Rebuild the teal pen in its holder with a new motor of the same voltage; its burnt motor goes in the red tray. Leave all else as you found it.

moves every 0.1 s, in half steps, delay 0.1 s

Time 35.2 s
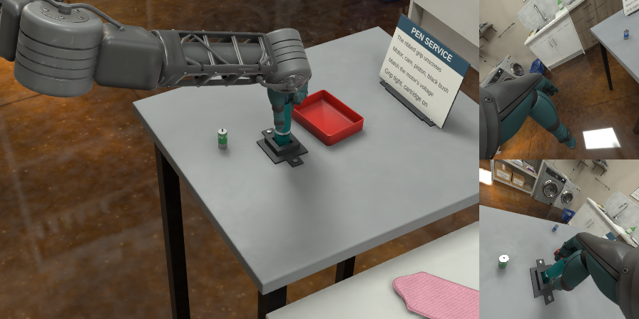C541 R519708522501600503531496595038t515521624i524573625m506574626r490540566e444629454 L420692604500600500428501431096t515512623i521394624m504394625r487393622e336703610

R498498501502554499500
R499500502500550500500
R499502502500548500500
R501500502500548500500
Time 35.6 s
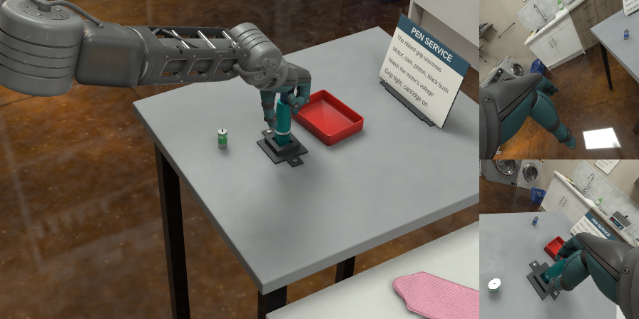C541 R519708523503600503565496575038t515521624i524573625m506574626r490540566e439625450 L420692604500600501428501431096t515512623i521394624m504394625r487393622e336703610

R500500500500550500500
R498500501500550500500e496512495
R499498502500550500500
R501498502500550500500e504520501
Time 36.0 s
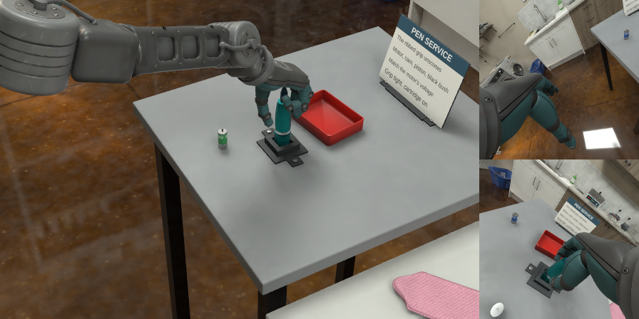C541 R519708523503600502590496544038t515521624i524573625m506574626r490540566e438626449 L419692604500600501428501431096t515512623i521394624m504394625r487393622e336703610

R501502502500566500500e513526509 Le502500499
R501500502500586500500
R501498504499602498500
R503500503500610500500
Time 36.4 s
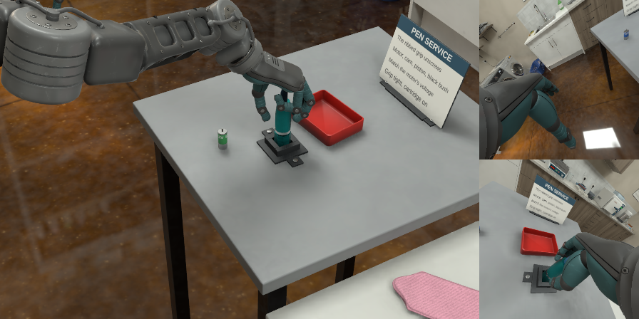C541 R519708523503600501600497497038t515521624i524573625m506574626r490540566e441629451 L419692604500600501428501431096t515512623i521394624m504394625r487393622e336703610

R503500503500614500500
R502500501498616501500
R501502502499616502500e563516592
R501502502499616502500
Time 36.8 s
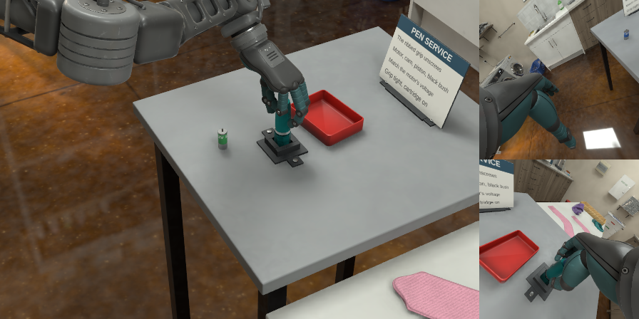C541 R519708523503600498565496424038t515521624i524573625m506574626r490540566e454633466 L419692604500600501428501431096t515512623i521394624m504394625r487393622e336703610

R502500501499616502500e546506591
R501502502499614502500
R502498501498600501500
R500500500499576502500
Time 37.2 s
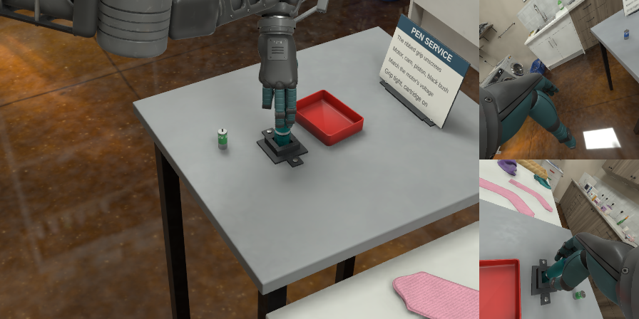C541 R520708523500600496480496402038t515521624i524573625m506574626r490540566e465636488 L420692604500600501428501431096t515512623i521394624m504394625r487393622e336703610

R498500501500546500500
R500500500500518500500
R499502498500504500500
hold
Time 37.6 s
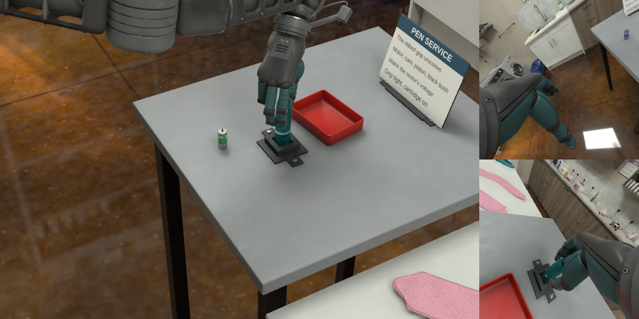C541 R520708523498600496460496409038t515521624i524573625m506574626r490540566e466637491 L420692604500600501428501431096t515512623i521394624m504394625r487393622e336703610

R500500500
Rt500505500i500495500m500494500
hold
Rt500505500i500494500m500494500
Rt500504500i500494500m500494499
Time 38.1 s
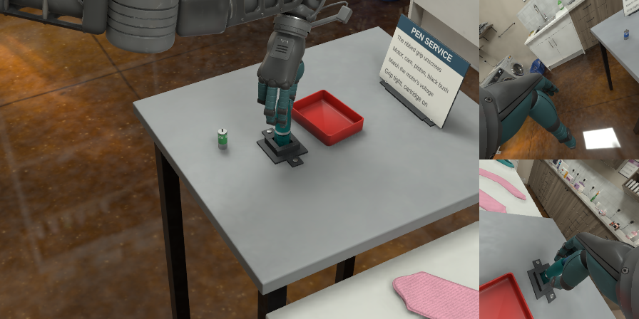C541 R520708523498600497460496409031t515524624i524570626m506569626r490540566e466637491 L420692604500600501428501431096t515512623i521394624m504394625r487393622e336703610

Rt500504500i500494500m500494499
Rt500504500i500494500m500494500
Rt500502499i499499499m500499499
Rt500507498i499498499m500498499r500500499
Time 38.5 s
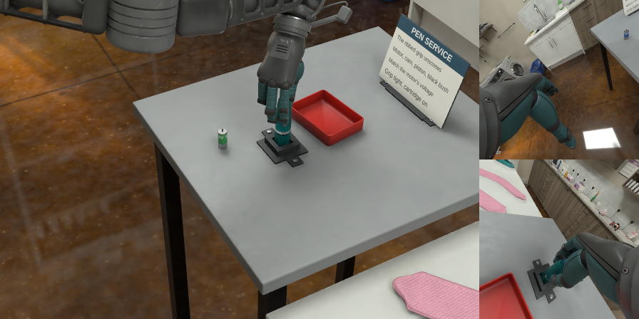C541 R520708523498600497460496409023t515526625i524564626m506564626r490540566e466637491 L420692604500600501428501431096t515512623i521394624m504394625r487393622e336703610

Rt501511497i499496498m500496498r500500497
Rt501512497i499495499
R500500500500488500500i499494499m500494498r500500497
R500500500500470500500r500500497
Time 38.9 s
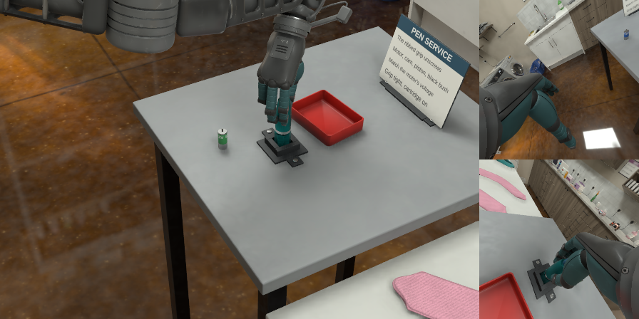C541 R520708523498600497460496409022t515528624i524565625m507565625r490540563e466637491 L419692604500600501428501431096t515512623i521394624m504394625r487393622e336703610

R498500501500442500500
R498500501500410500500r500500497
R498500499500392500500
R498502499502386499500i499494498r500501497
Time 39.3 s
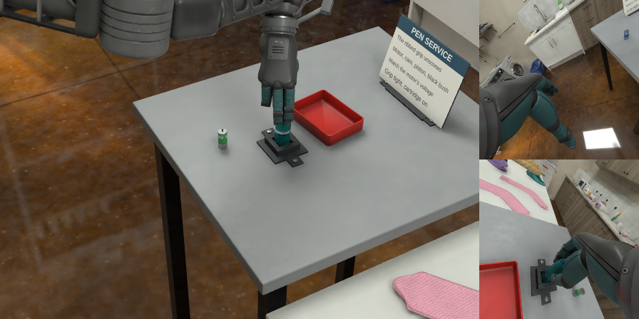C541 R519708523500600496511496401022t516528624i524565626m507564625r490540560e462635480 L420692604500600501428501431096t515512623i521394624m504394625r487393622e336703610

R498502499500386500500
R496502499500384500500
R496502499501384502500r500501498
R496502499501384502500
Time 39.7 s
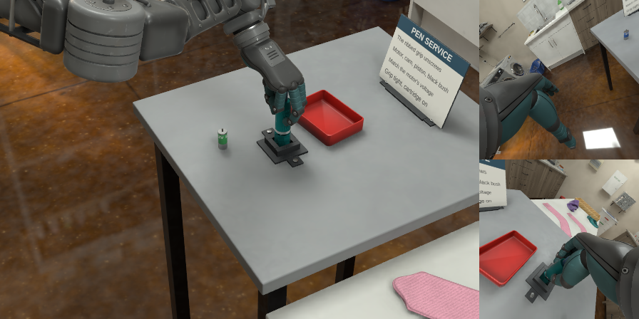C541 R519708523503600497575496434021t516528624i524565625m507564625r490541557e454633466 L420692604500600500428501431096t515512623i521394624m504394625r487393622e336703610

R498502499502390499500
R498502499502400499500e442490444 Le500498500
R499502498502408501500
R501502498502426501500e478480482 Le498500501
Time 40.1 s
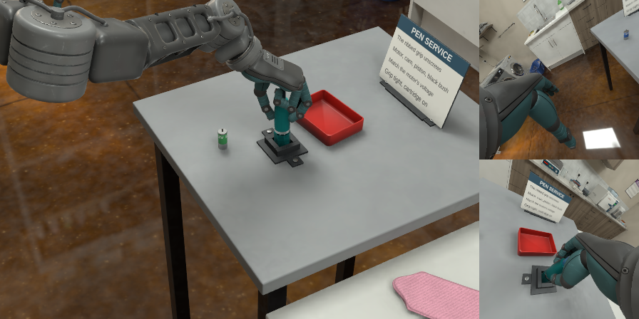C541 R519707523504600500599496516021t516528624i524565625m507564625r490542556e439629449 L420692604500600500428501431096t515512623i521394624m504394625r487393622e336703610

R501502498502444499500
R499502498500452500500e499476502
R500500500500452500500
R501502498500452500500
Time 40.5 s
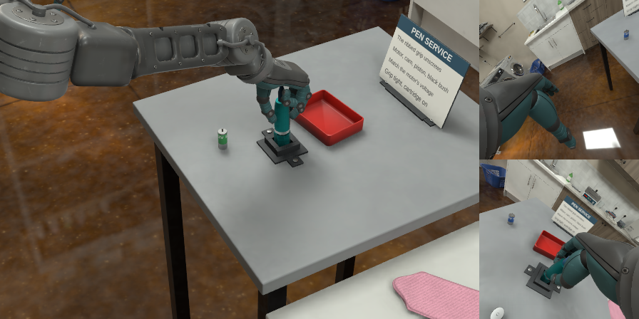C541 R519707523504600502585495552021t516528624i524565625m507564625r490542556e438625449 L420692604500600501428501431096t515512623i521394624m504394625r487393622e336703610

R502502499500452500500
R502502499500452500500
R500500500500452500500
R500500500500452500500
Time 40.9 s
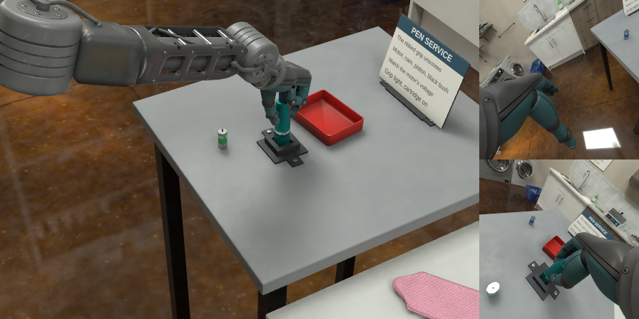C541 R519708522503600503563495578021t516528624i524565625m507564625r490542556e439625450 L420692604500600501428501431096t515512623i521394624m504394625r487393622e336703610

R500502500500446500500
R500500500500432500500
R500500500500420500500t499511497m499495498r500501500
R502500501500406500500
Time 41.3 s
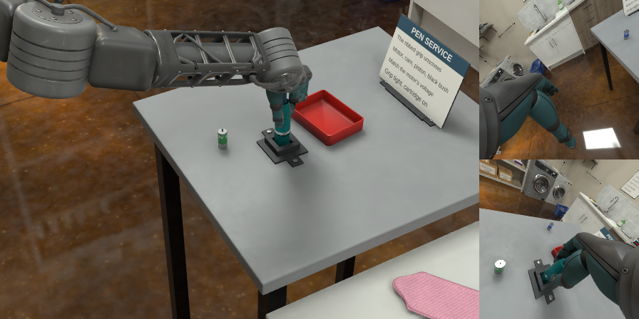C541 R519707522501600504519496598021t516528624i524565625m507564625r490542556e446630456 L420692604500600501428501431096t515512623i521394624m504394625r487393622e336703610

R504500501500394500500
R502498501500386500500
R502496501499384498500
R503494503498384499500
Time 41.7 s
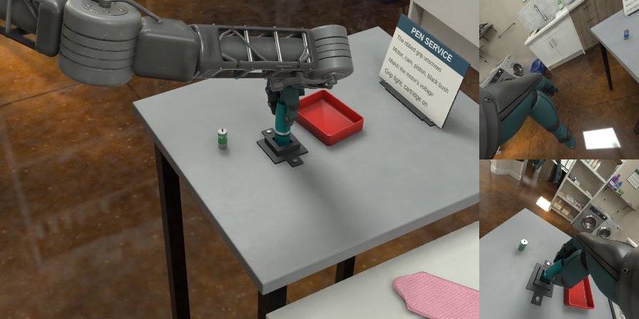C541 R520708522499600504454495589021t515528624i524565625m506564625r490543556e456635469 L420692604500600501428501431096t515512623i521394624m504394625r487393622e336703610

R503492503498384499500e549512617
R501492504498400501500
R502492501498426501500
R499498498496456499500t502510498
